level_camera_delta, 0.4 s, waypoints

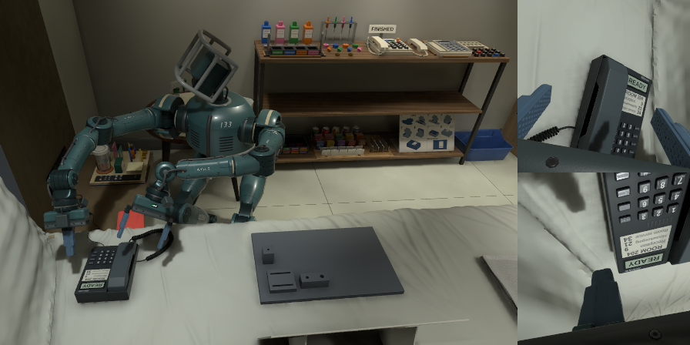R -513 859 767, 11 83 -55, 99 -4 14, 0. L -314 828 793, -30 73 -62, -88 -47 -12, 110. Base. Camera 1547, 2 59 81, 100 -4 0

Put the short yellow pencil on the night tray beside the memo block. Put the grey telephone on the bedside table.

R494505488499503499500 L458510478498502508500 B500500500
